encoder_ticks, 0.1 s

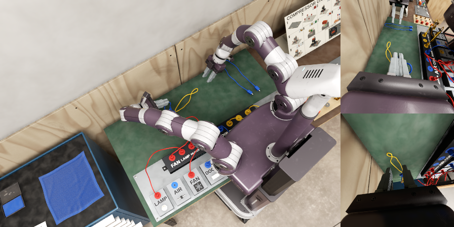R joints 2 33 20 98 -125 -42 48, 468 -83 153, 4 55 -83, -99 11 2, 30. L joints 23 37 53 36 -132 -94 -136, 487 190 207, -13 -86 -50, -99 15 1, 3. Torso joints 793. Base. Camera -119 465 1554, 37 -17 -91, -64 -76 -12
2076,2429,2276,3162,629,1569,2590,30,2309,2472,2650,2463,545,980,496,3,793,0,0,2048

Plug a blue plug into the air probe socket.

2076,2429,2276,3162,630,1569,2590,30,2309,2472,2650,2463,545,980,496,0,793,0,0,2048
